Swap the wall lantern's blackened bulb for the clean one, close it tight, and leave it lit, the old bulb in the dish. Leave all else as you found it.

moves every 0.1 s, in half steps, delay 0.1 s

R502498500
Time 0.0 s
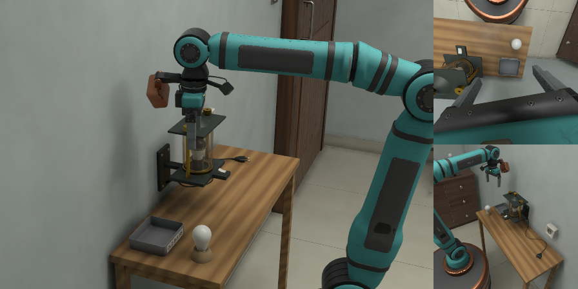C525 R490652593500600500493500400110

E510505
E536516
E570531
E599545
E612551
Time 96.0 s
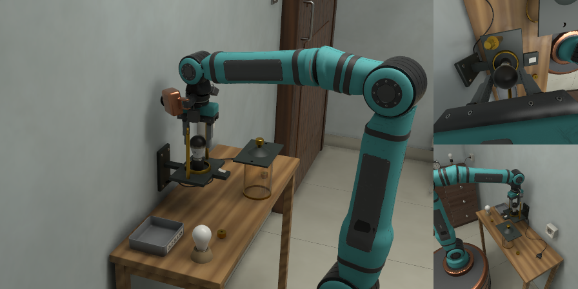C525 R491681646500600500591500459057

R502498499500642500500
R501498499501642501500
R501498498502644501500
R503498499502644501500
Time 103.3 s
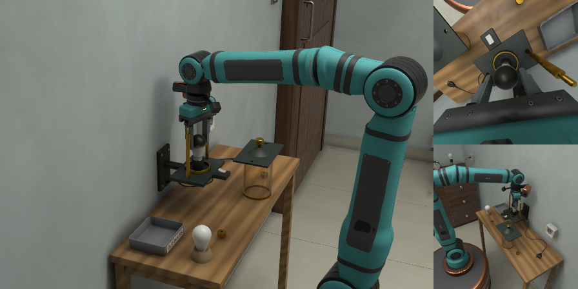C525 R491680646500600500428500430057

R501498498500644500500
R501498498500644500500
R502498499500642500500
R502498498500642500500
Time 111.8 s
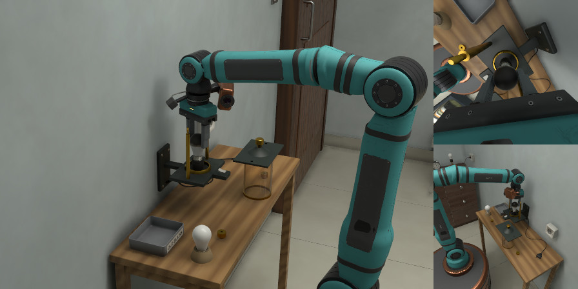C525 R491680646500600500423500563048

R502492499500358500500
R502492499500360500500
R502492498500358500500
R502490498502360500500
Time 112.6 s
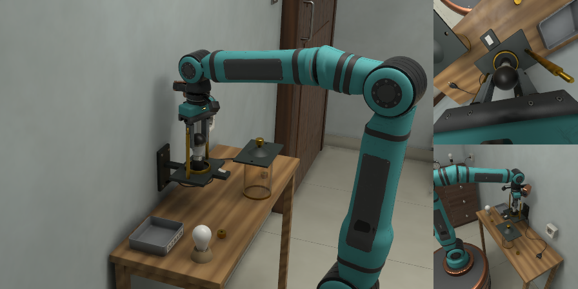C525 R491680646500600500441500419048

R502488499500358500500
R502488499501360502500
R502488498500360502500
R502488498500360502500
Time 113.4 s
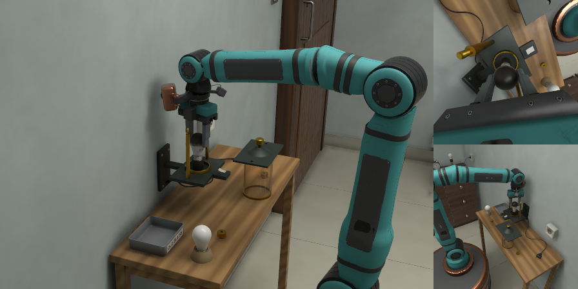C525 R491679646500600500584500446048

R502488499500360500500
R502488500500360500500
R502492498500358500500
R502500498500362498500
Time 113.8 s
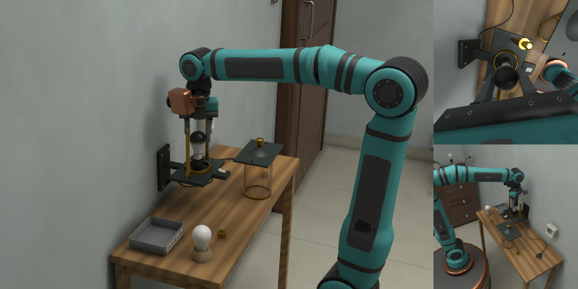C525 R491678646499600500597500523048

R501500498499396497500
R501498498498440499500
R501498499
hold
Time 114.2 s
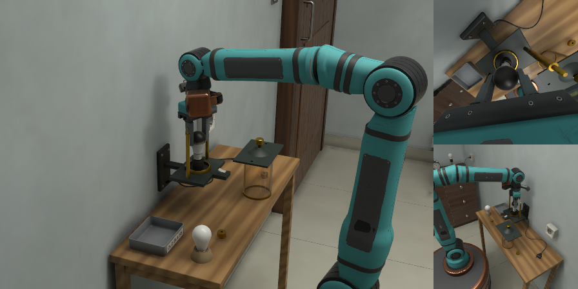C525 R491678646500600500570500571048

hold
hold
R503482497500510500500
R504466496500528500500
R515462484500564500500
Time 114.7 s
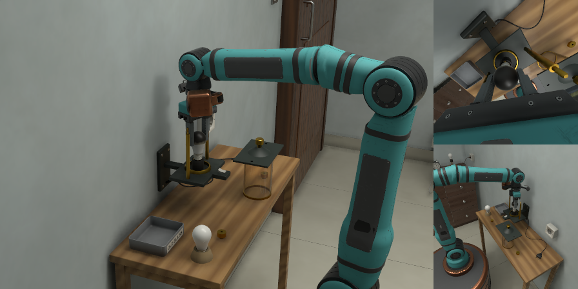C525 R491678646500600499570500571048

R527472473500600500500
R537486453498624499500
R543494439496632500500
R537500427494634500500
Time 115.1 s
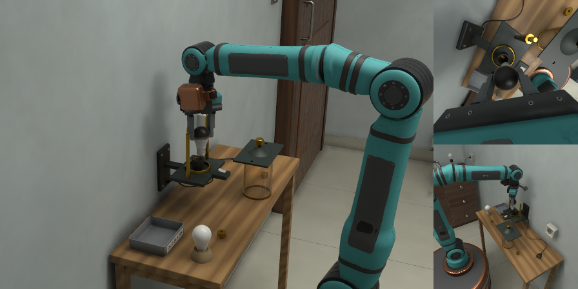C525 R494673642500600499595500531048

R530504423494634502500
R516508426493632503500
R504512428494630505500
R492516432493628508500
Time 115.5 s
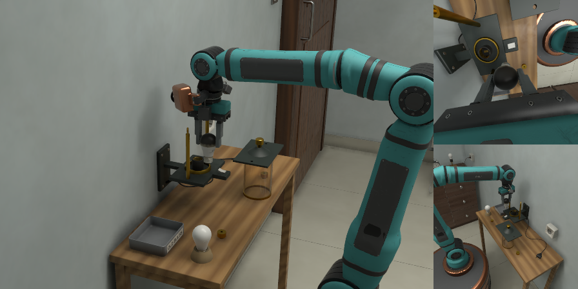C525 R499674630498600497590500456048

R481518436493624510500
R470522439493622512500
R460526444494618513500
R455532447498616514500
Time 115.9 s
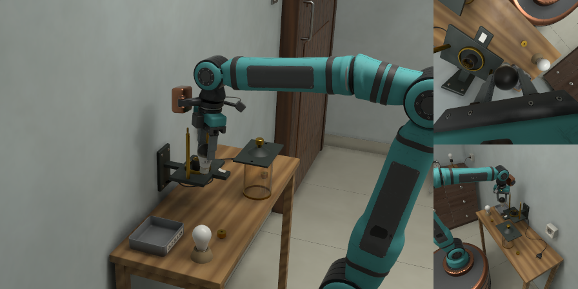C525 R496677619491600497539500408048

R450534453501612515500
R447536458503610515500
R444538463504606514500
R445538467506604515500
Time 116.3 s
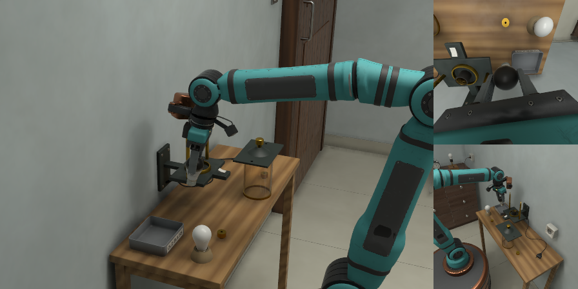C525 R488683611483598505474501403048

R446540471509602513500
R446542474511600513500
R446542477513600511500
R446544480515602510500
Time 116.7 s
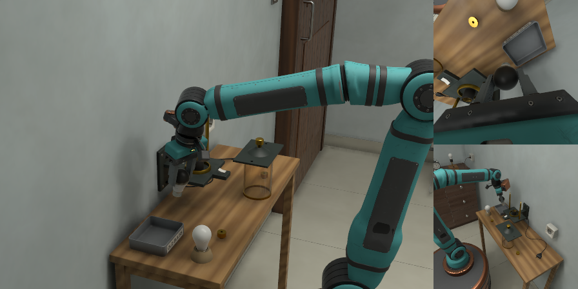C525 R479690606483597520425501434048

R448548481519606506500
R451552481521610505500
R461550483521608501500
R474546489520600498500
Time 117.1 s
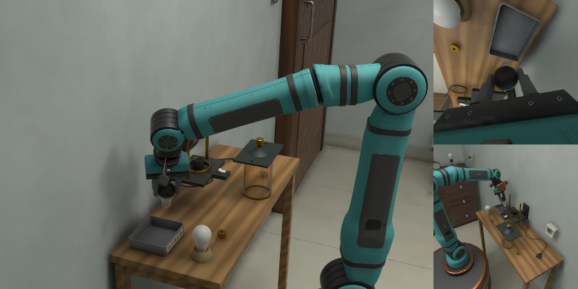C525 R470698603496593536401500488048

R488532493516572498500
R496516497509542498500
R502504500
hold
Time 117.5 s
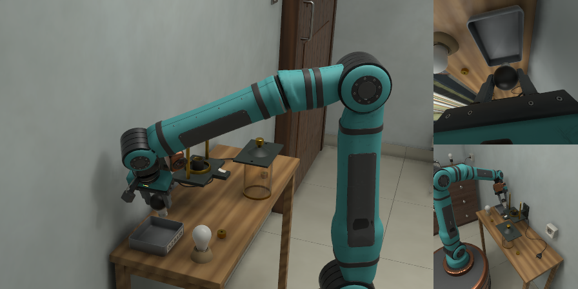C525 R466705601516589543406500534048

hold
hold
hold
R502524498500506502509
R504548496500512502500
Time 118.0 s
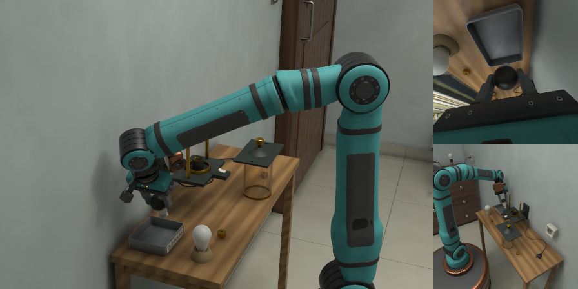C525 R466705601517589542407500536048

R502564496
R502560496
R500546492498502500500
R497534486496500502500
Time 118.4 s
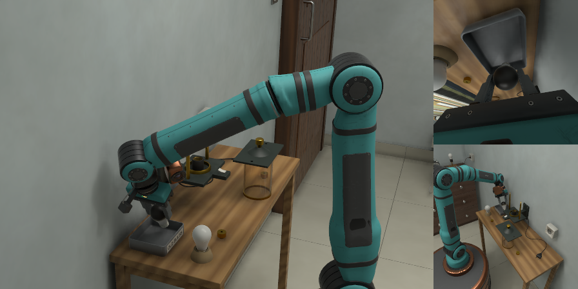C525 R466713601519589542409500541049

R493526480494500502500
R491520476492500504500
R489518474490500504500
R491518474490500504500
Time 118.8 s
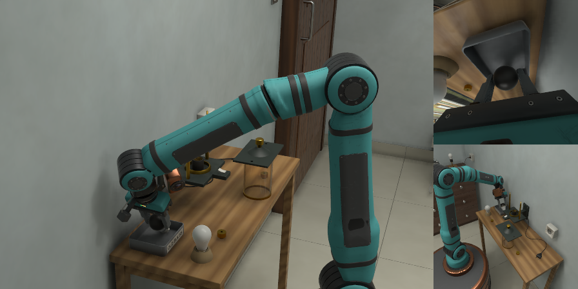C525 R465719598518590539409500541049

R491522476490500504500
R492524478492500504500
R492526480492500504500
R492524482492500504500
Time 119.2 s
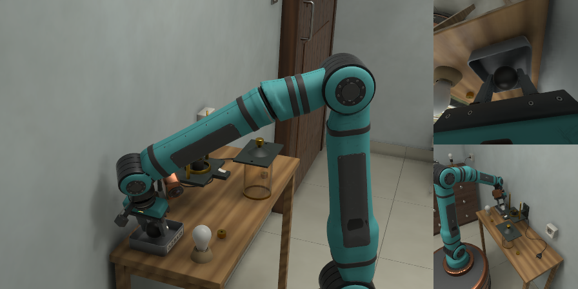C525 R463723594516592535409500541049

R496518488
R498508494496500502500
hold
hold
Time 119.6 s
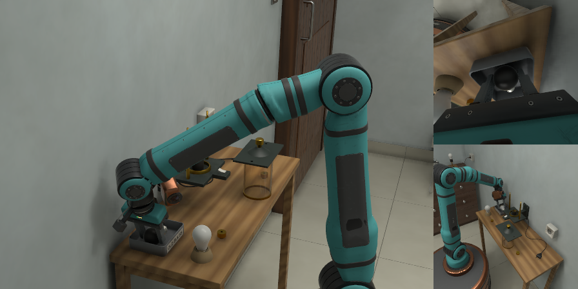C525 R462726592514594532409500541049

hold
hold
R502500502500500500515
hold
hold
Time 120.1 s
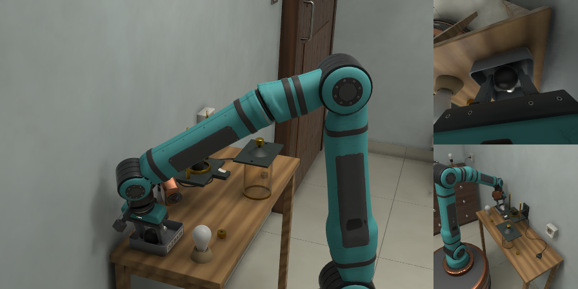C525 R462726592514594531409500541060

hold
hold
hold
hold
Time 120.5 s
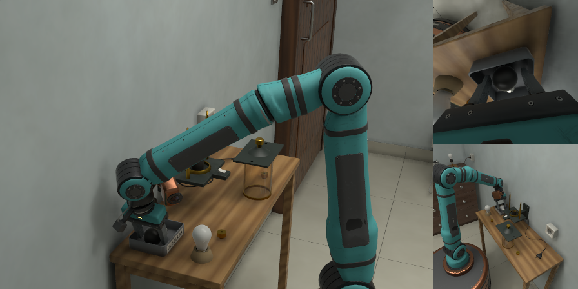C525 R462726592514594531409500541064

hold
R502470500
R502444500500498500500
R502432498498484502500
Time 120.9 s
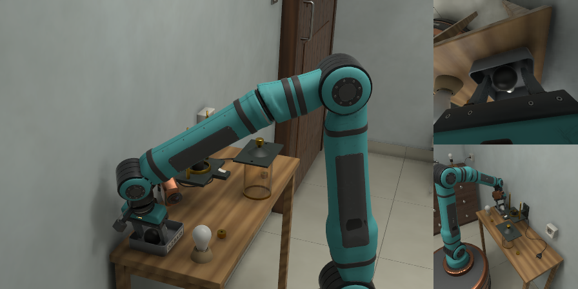C525 R462726592514594531409500541064

R504440496494464502500
R517452491490432503500
R532460486486404502500
R555460477481386501500
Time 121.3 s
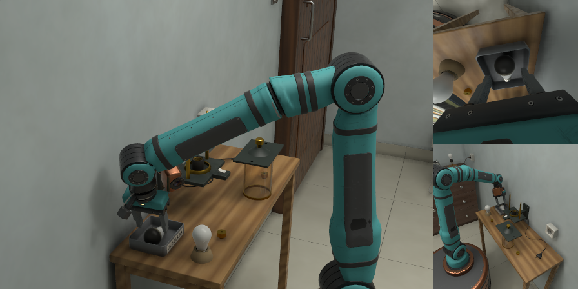C525 R463716591508595530403500525064

R570458470481380498500
R582460466482380494500
R588460465484380493500
R592462464485378488500
